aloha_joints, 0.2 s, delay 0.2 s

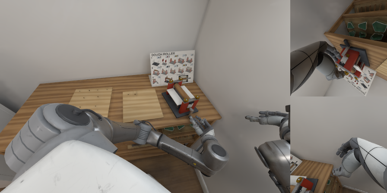R joints 27 35 -30 140 6 -101 111, 587 -188 307, 50 50 -70, 70 -71 -1, 50, tips 13 18 134, 25 84 135, 6 84 136, -11 84 132. L joints 34 4 -73 91 -37 -107 -25, 555 9 141, 57 82 -3, -68 49 55, 43, tips 14 -21 134, 26 -80 136, 7 -81 135, -11 -43 71. Torso joints 850. Base. Head 36 47. Camera 120 45 688, 55 40 -73, 59 -81 0
[0.595, 0.063, -1.274, 1.588, -0.645, -1.866, -0.429, 0.42, 0.014, -0.021, 0.134, 0.026, -0.080, 0.136, 0.007, -0.081, 0.135, -0.011, -0.043, 0.071, 0.471, 0.617, -0.525, 2.447, 0.108, -1.767, 1.936, 0.48, 0.013, 0.018, 0.134, 0.025, 0.084, 0.135, 0.006, 0.084, 0.136, -0.011, 0.084, 0.132, 0.850, 0.000, 0.000, 0.000, 0.630, 0.819]

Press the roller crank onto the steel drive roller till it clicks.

done
